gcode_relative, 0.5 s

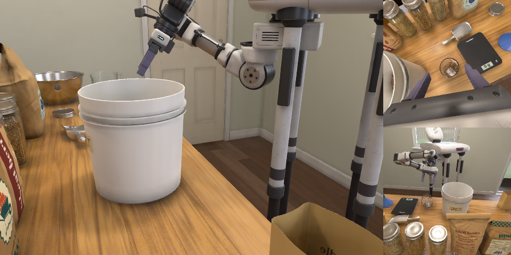R 503 348 241, 46 26 -85, 50 -86 1, 82. Camera -15 1154 387, 38 -86 -33, -91 -41 -1

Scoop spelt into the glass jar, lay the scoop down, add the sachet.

M2
